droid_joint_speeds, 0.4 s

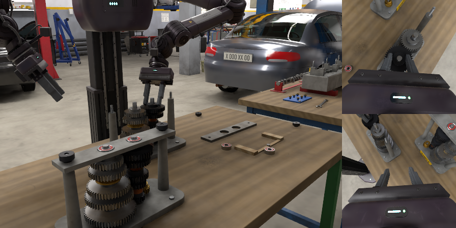R joints 73 92 -91 111 -52 22 -142, 405 -330 245, 18 54 -82, 95 -31 0, 53. L joints 67 38 -106 121 -32 -44 -83, 372 -19 170, 38 -41 -83, -74 -67 0, 37. Torso joints 858. Base. Camera 1292 -512 439, -82 50 -29, 53 85 -1

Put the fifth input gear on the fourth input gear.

[0.00, 0.00, 0.00, 0.00, 0.00, 0.00, 0.00, 0.51, 0.00, 0.00, 0.00, 0.00, 0.00, 0.00, 0.00, 0.51, 0.000, 0.000, 0.000, 0.000]
